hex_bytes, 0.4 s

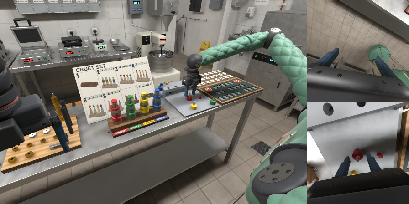R 230 497 865, 0 100 0, 89 0 46, 49. L -235 259 192, 0 100 0, 77 0 64, 110. Base. Camera 1402, 0 54 84, 100 0 0

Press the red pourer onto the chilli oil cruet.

7FC8039388008008008E3800800800800800800000800800800
